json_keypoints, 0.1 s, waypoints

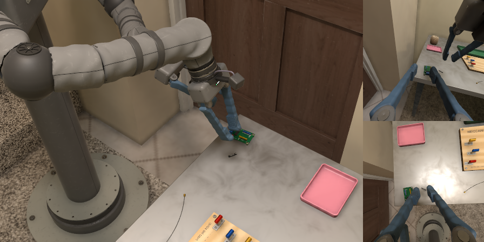R 646 -326 96, 34 -16 -93, -43 -90 0, 20. L 600 -194 88, 87 -39 -31, -41 -91 0, 36. Camera 696 -1066 917, -15 67 -72, 99 14 -7
{"right": {"points": [604.7, -306.2, 207.1, 654.4, -307.7, 96.0, 636.8, -344.0, 96.0]}, "left": {"points": [496.0, -147.0, 124.7, 588.3, -219.8, 87.8, 611.4, -169.0, 87.7]}}

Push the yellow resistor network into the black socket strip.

{"done": true}
